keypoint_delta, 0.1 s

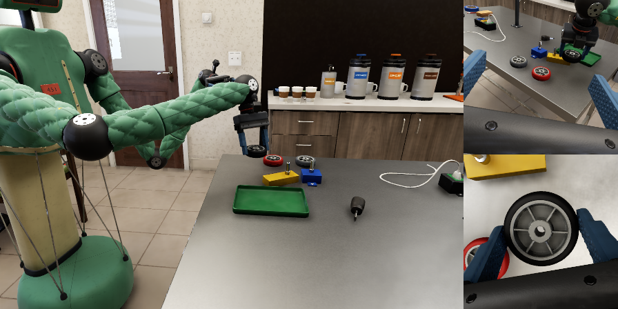R 80 329 901, 16 93 -32, -88 0 -47, 74. L -15 171 1302, 53 7 -84, -84 12 -53, 110. Camera 419, 0 36 93, 100 0 0

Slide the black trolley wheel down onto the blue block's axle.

R514477488497499517530501503 L500500500
